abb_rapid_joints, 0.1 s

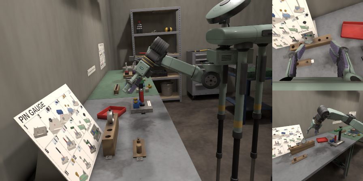R joints 12 113 -73 103 -104 96 101, 702 341 215, 64 10 -76, -10 -97 -22, 76. Torso joints 605. Base. Camera 585 1281 446, 8 -97 -25, -100 -7 -7
MoveAbsJ [12.4,112.5,-72.6,103.1,-104.5,96.3,100.7], vmax, fine, tool0;
g_MoveTo 76.3;
Set_torso [605.1];
Set_base [0.0,0.0,0.0];

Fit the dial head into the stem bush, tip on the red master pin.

MoveAbsJ [3.2,113.5,-80.6,96.7,-108.3,95.0,92.3], vmax, fine, tool0;
Set_base [-0.2,0.0,0.0];
